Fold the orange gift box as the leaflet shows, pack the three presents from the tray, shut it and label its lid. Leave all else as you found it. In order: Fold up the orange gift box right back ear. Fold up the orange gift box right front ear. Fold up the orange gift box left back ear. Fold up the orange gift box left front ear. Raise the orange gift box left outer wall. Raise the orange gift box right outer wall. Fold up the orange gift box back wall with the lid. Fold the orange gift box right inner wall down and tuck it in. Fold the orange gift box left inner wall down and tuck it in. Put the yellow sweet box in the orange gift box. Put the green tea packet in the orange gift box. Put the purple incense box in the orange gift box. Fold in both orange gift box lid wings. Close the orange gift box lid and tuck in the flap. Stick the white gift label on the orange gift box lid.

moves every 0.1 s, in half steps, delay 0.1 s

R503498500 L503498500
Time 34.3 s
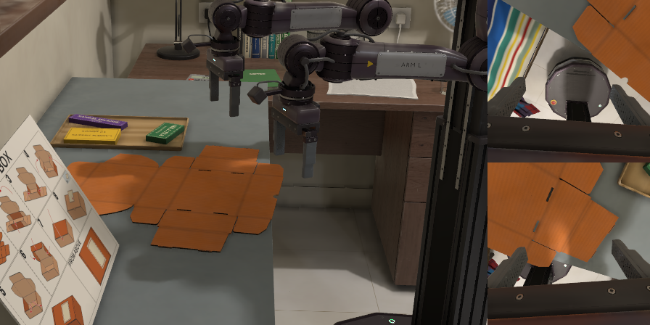C523 R490649687500600500459500591110e576598718 L526649603500600500459500591110e616598611

L498498499499500502500
L487492494495502506500
L469482488490504513500
L448470482484508520500
L428458478478510528500
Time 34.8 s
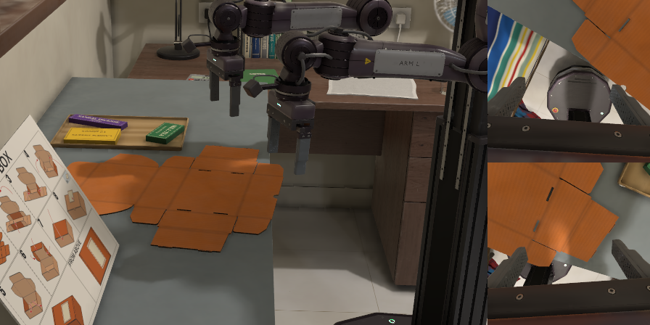C523 R490649687500600500459500591110e576598718 L519645600491599493462503592110e614597607

L412444479475514534500
L404432485476516540500e470484432
L403424497475518544500
L407420508479522545500e465468416
L418422516485522544500e464460417
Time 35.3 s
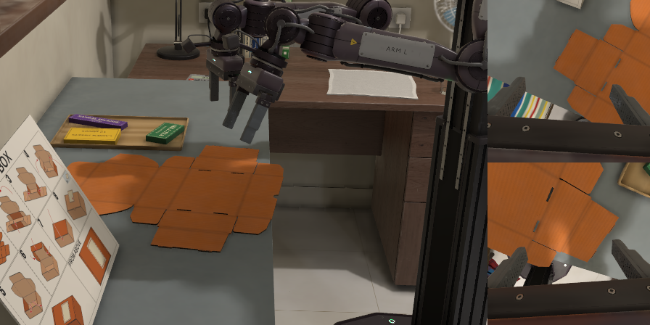C523 R490649687500600500459500591110e576598718 L492627598453585476474513596110e605592587

L433430523490524541500e465450416
L449444526495524535500e468442415
L468462521499524527500e472432416
L490482510503522518500e480424420
L509500495507520508500e487418423
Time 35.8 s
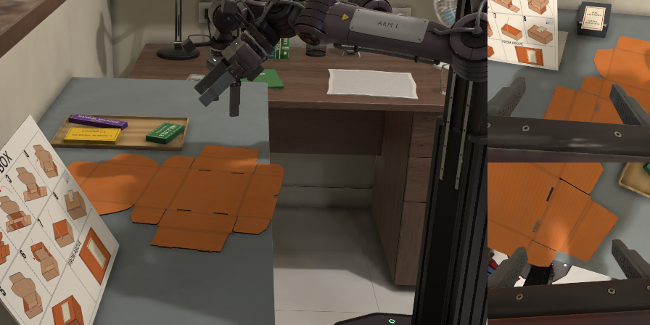C523 R490649687500600500459500591110e576598718 L480614603426566485491512599110e597574563

L527516476510516497500e496416428
L543528455513508490500e506414435
L559536439515500484500e514416444
L569536427515494478500e519420454
L576534420514488476500e526426462
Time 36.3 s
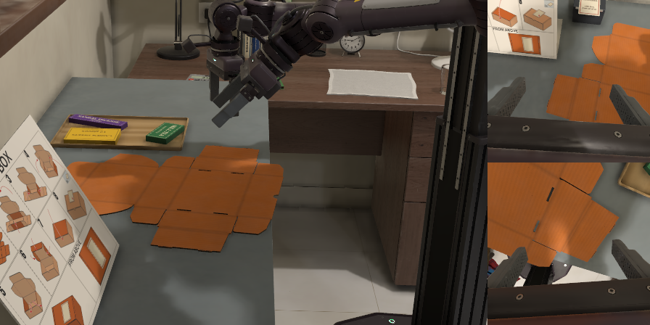C523 R490649687500600500459500591110e576598718 L492622589433574497496501600110e600551546

L580530418517482475500e529434470
L581526424517480475500e532446477
L576520433516478477500e527452483
L571514444513478480500e523458487
R500500503 L559510455511480483500e522474492
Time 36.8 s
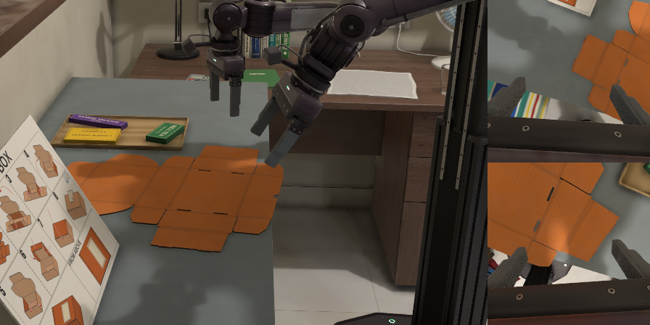C523 R490649687500600500459500591110e576598718 L513629569451587498476488596110e610536540

L546506468508484486500e514482496
L532502479505488491500e507488498
L519502489502494494500e501492498
hold
L502498504500500500500
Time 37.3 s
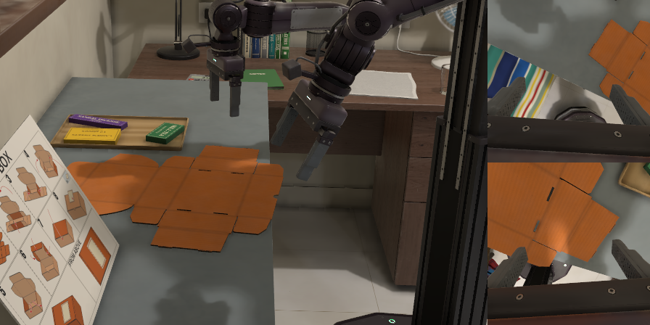C523 R490649687500600500459500591110e576598718 L521630563458591498466486593110e613533539

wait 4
L502498504
hold
hold
hold
R500498500
R494494495499500504500
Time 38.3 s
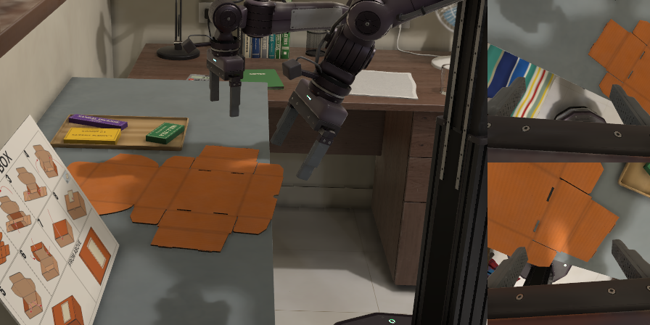C523 R490649687500600500459500591110e576598717 L521630564458591498467486593110e613533539

R484486485499502507500
R476478473498502512500
R467470461499502517500
R459460449498502522500
R455452438496504525500
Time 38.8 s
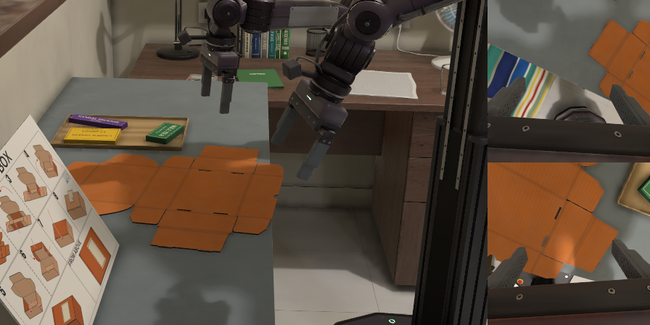C523 R482642678487599500461495592110e570598719 L521630564458591498467486593110e613533539

R456444427492504527500
R458436418489504530500
R464432410486504530500
R473430402482502532500e449490506
R484428398478500531500e446486510
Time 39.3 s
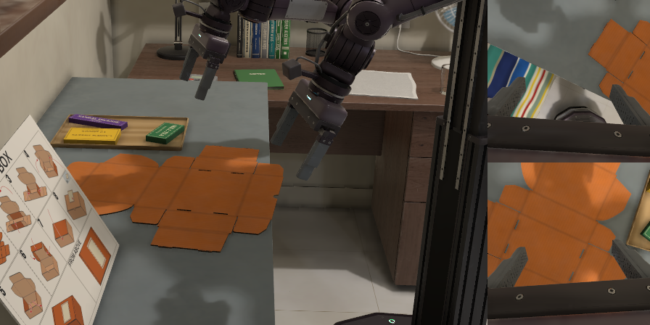C523 R471625653460591490466495594110e556596721 L521630564458591498467486593110e613533539

R499430399476498527500e443482508 L502496504
R513434398473496524500e441478507
R522434392470492525500e433474508
R535436392468488521500e427466508
R547448402468484515500e428458509
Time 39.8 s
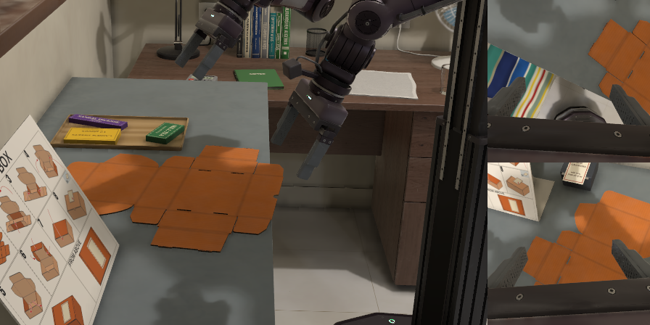C523 R475607624441574467461510592110e538588725 L521630564458591498467486593110e613533539

R559466419471482508500e432454512
R566490440476482498500e436452513
R564506462484480495500e436444513
R555518482494478495500e436436513
R542530505501480493500e440432514
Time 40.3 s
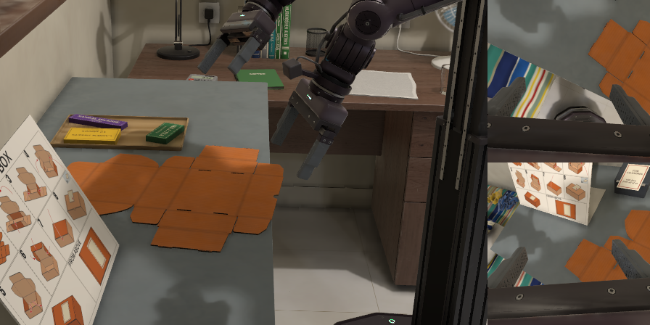C523 R490605609448565445446525580110e520573729 L521630564457591498467486593110e613533539

R530542529507486488500e448430514
R518550551511492486500e456430516
R507552565515498484500e462432518
R497552577517504482500e469436516
R491546585518508484500e476440517
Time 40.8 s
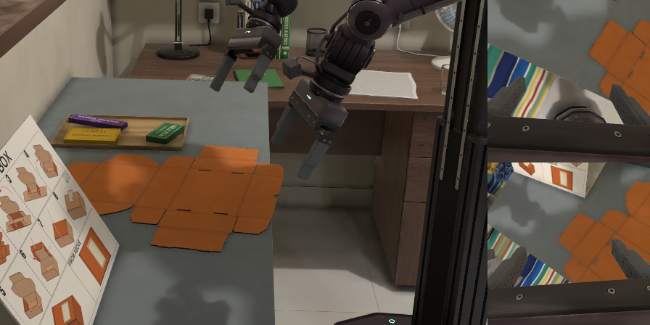C523 R494619622460577450446524580110e508554734 L521630564458591498467486593110e613533539

R487542590517512485500e483444518
R484534587517516485500e486450514
R485528583517516488500e488458511
R487520574513514490500e494464511
R487516564512514492500e495472509
